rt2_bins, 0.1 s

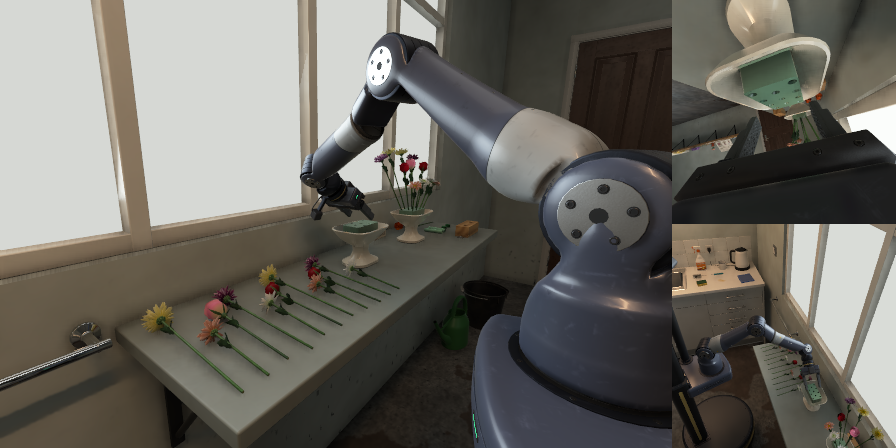R 494 -514 156, -27 -76 -59, 94 -33 0, 72. Base. Camera 205 390 324, 36 -91 -21, -93 -37 0

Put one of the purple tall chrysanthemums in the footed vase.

0 126 134 133 130 125 115 88 128 128 128
